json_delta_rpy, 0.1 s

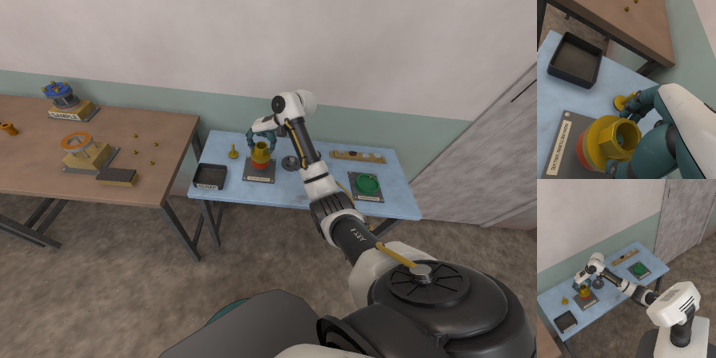R 598 -326 129, -1 -1 -100, 77 64 -1, 53, tips 16 13 124, 24 81 126, 7 81 126, -10 40 64, -22 40 58. Base. Head -30 45. Camera 137 -45 655, 49 -35 -80, -49 -87 8

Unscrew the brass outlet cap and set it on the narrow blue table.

{"arm": {"position": {"x": 0.3, "y": 0.0, "z": 0.2}, "rotation": {"roll": 0.2, "pitch": 0.0, "yaw": -11.3}, "ring": {"ring_x": 0.1, "ring_y": -0.1, "ring_z": 1.4}}}
